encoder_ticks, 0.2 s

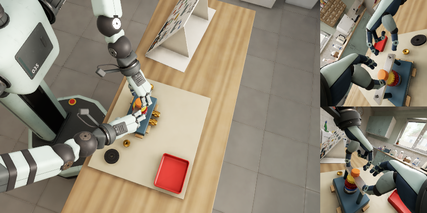R joints 132 46 27 124 -13 5 -45, 470 -67 154, -1 61 -79, 83 44 33, 38, tips 13 14 105, 20 65 105, 5 65 105, -8 34 55. L joints 143 9 43 118 26 3 -14, 470 4 153, 0 -1 -100, -87 49 0, 42, tips 13 -12 104, 19 -66 105, 6 -67 105, -9 -34 55. Torso joints 699. Base. Camera 624 -369 936, -9 42 -90, 95 31 5
3544,2568,2357,3459,1900,2099,1537,38,13,14,105,20,65,105,5,65,105,-8,34,55,3679,2155,2539,3389,2342,2086,1883,42,13,-12,104,19,-66,105,6,-67,105,-9,-34,55,699,0,0,2048

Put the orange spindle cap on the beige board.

3541,2570,2358,3460,1896,2100,1535,38,13,13,104,20,65,105,5,65,105,-8,34,55,3647,2143,2527,3394,2332,2128,1883,42,13,-12,104,19,-66,105,6,-67,105,-9,-34,55,699,0,0,2048
